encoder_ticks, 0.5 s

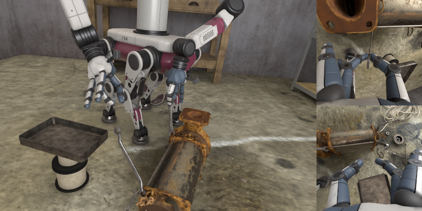R joints 59 76 65 101 -67 49 44, 349 -461 397, 64 5 -77, 27 -95 16, 28, tips 0 -24 144, 23 99 132, 0 22 147, -23 101 130. L joints 72 -12 66 64 36 52 30, 355 -183 316, 1 -22 -97, 31 -92 22, 0, tips 0 8 144, 23 -89 140, 0 -7 146, -23 -78 145. Torso joints 10. Camera 851 -818 660, -61 68 -41, 72 69 7
2716,2918,2784,3194,1286,2609,2547,28,0,-24,144,23,99,132,0,22,147,-23,101,130,2868,1915,2795,2771,2457,2639,2393,0,0,8,144,23,-89,140,0,-7,146,-23,-78,145,10

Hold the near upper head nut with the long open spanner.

2716,2918,2784,3194,1286,2609,2547,30,0,-25,145,23,103,129,0,23,147,-23,103,129,2866,1903,2795,2746,2467,2647,2388,0,0,-20,125,23,-89,140,0,36,112,-23,-78,145,10
